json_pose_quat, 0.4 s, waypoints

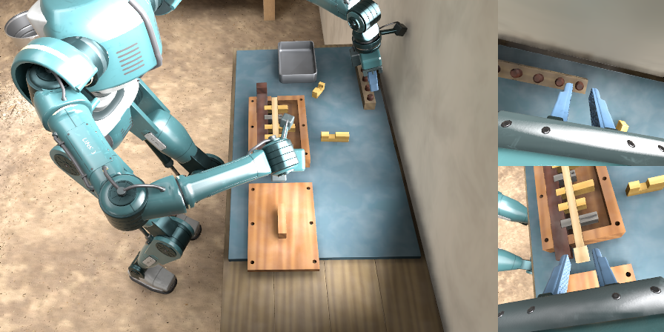R 488 -91 876, -20 55 -81, 94 34 -1, 35. L 647 235 899, 23 8 -97, 34 -94 0, 27. Base. Camera 714 -782 1756, -25 58 -77, 94 34 -5
{"right": {"position": [0.488, -0.091, 0.876], "rotation": [0.255, -0.549, -0.777, -0.175], "gripper": 0.035}, "left": {"position": [0.647, 0.235, 0.899], "rotation": [0.019, -0.978, -0.169, -0.122], "gripper": 0.027}, "base": [0.000, 0.000, 0.000]}

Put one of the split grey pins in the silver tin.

{"right": {"position": [0.488, -0.091, 0.853], "gripper": 0.007}}
